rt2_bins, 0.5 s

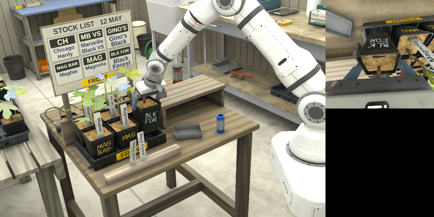R 610 -365 178, 30 -34 -89, 81 58 5, 99. Base. Camera 445 947 822, 7 -89 -45, -100 -4 -7

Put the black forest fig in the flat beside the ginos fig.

0 127 129 108 128 128 126 37 128 128 128
